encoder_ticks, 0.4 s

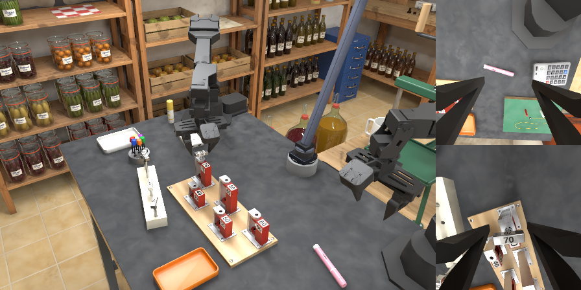R joints 53 15 91 -1 76 -19, 315 -138 119, -1 -3 -100, -95 31 0, 52. L joints 37 -32 122 0 90 33, 211 356 211, 0 0 -100, 6 100 0, 66. Camera 807 614 733, -50 -67 -55, -81 59 1
2649,2218,3078,2040,2914,1833,52,2467,1679,3438,2052,3077,2427,66

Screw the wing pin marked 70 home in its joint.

2649,2218,3078,2052,2882,1731,52,2467,1679,3438,2052,3077,2427,66
